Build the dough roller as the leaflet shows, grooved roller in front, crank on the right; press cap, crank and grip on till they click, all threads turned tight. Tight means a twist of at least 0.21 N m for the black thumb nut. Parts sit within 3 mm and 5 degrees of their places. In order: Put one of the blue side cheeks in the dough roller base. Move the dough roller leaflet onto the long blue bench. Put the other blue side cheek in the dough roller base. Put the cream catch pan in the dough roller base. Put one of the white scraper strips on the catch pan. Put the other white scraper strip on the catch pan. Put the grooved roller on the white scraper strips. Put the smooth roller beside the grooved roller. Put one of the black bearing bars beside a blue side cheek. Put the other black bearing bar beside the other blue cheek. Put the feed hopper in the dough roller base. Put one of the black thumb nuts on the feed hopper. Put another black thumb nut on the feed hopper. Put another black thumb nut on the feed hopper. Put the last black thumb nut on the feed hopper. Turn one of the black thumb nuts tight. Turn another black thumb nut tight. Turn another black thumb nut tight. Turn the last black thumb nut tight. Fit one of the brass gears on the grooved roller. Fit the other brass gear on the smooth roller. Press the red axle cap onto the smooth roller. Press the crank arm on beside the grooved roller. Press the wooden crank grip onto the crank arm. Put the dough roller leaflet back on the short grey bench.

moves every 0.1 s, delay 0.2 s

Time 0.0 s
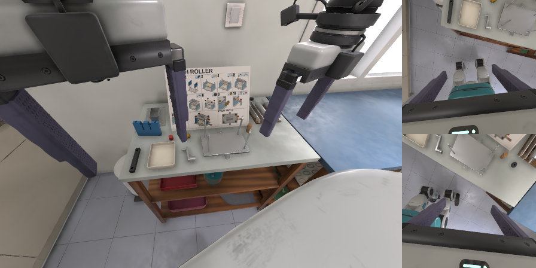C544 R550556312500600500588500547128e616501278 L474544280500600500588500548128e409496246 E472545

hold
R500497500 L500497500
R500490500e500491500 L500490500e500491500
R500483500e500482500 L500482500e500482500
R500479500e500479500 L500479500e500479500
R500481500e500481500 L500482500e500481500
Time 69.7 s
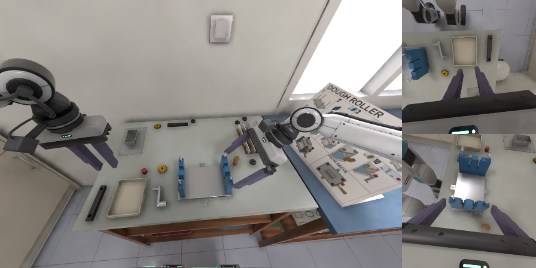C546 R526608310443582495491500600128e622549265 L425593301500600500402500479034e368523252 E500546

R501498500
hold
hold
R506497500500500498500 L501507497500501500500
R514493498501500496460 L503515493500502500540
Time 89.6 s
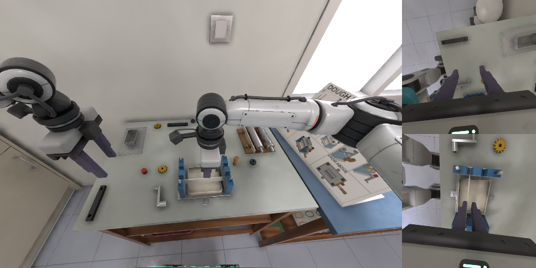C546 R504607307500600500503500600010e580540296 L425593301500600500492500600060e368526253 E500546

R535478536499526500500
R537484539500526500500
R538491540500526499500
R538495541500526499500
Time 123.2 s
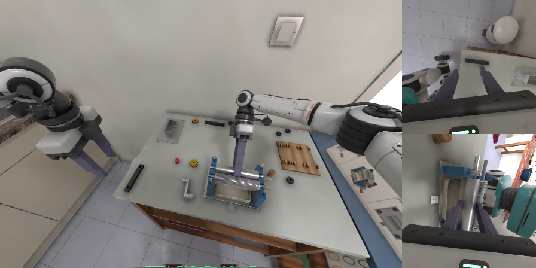C546 R529613306486569429487428432040e582547295 L425593301500600500492500600060e368525253 E500546

R502482508
R502481507
R501484503
R500490500
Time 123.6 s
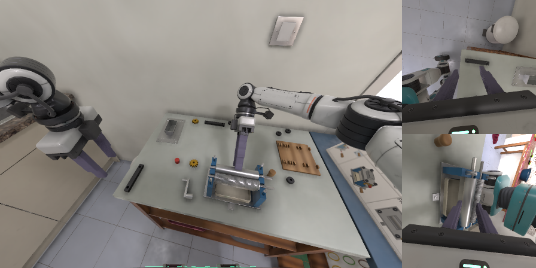C546 R530606310485569429487428432040e580543296 L425592301500600500492500600060e368525253 E500546

R500496500
hold
hold
hold
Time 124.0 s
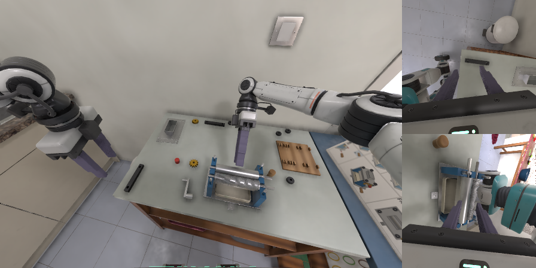C546 R530603310485569429487428432040e581542296 L425592301500600500492500600060e368525253 E500546

R503496502502499500500 L501507502500502500500
R506490503505497501500 L503517506500505500540
R515483502511493504500 L505532511500509500540
R524479499518488506500 L506545515500513500540e508508518
R534481494523484506500 L507550516500515500540e510511521
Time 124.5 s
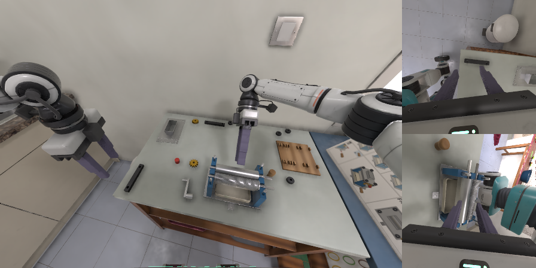C546 R532600311487573433490432427040e586538294 L426598303500600500498500600060e369527256 E500546

R541486489526481506500 L506549514501514500540e510512519
R545493486527479505500 L504538509501509500540
R546498485526478502500 L502522504501504500527
R543499486524479500500 L501509501
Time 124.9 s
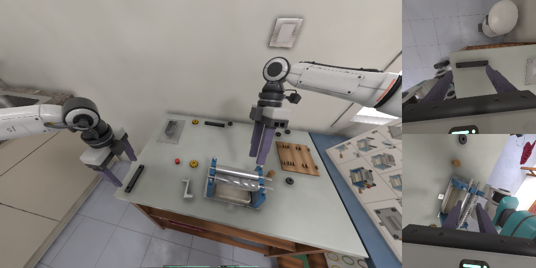C546 R548594308493592462517464408040e611529278 L428620309500600499518501598111e373533264 E500546

R538499487521481498500
R528499491514486498500
R517500495508492498500
R507500498503496499500
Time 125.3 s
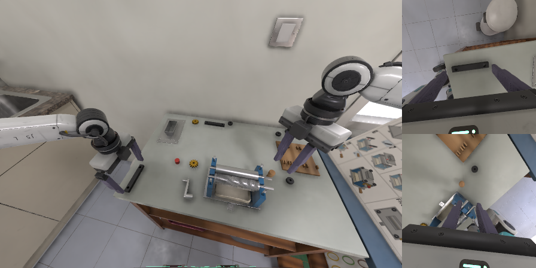C546 R566593302499600496545497411040e627530257 L428624310500600500520500598128e373534265 E500546

R502500499 L500500501
hold
R500501499
hold
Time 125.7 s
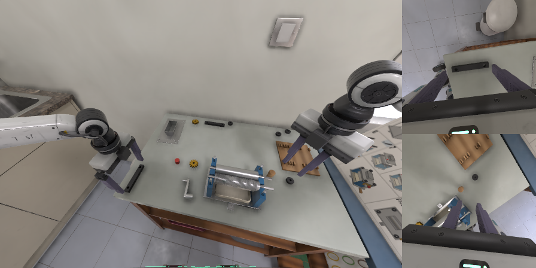C546 R569593301500600501550501414040e629531254 L429624310500600500520500598128e374534265 E500546

L499502500
L499505501
L499510502500500499500
L499514502
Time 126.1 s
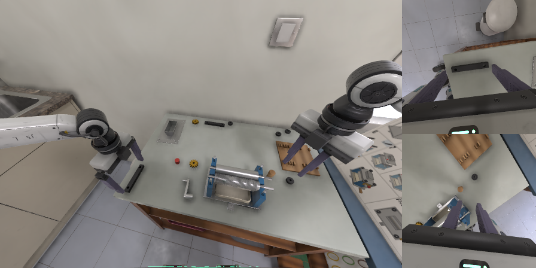C546 R569594301500600501550501413040e628531255 L428625311500600500520500598128e374534265 E500546

L498518502
L499518501
L500514500
L501508500
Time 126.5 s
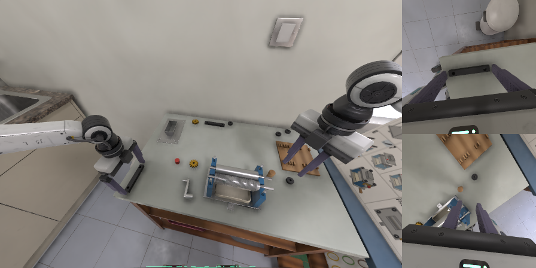C546 R569594301500600501550500413040e628531255 L428632311500600500520500598128e374537266 E500546

hold
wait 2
L500500500500500500460
L500500500500500500460
L500500500500500500460
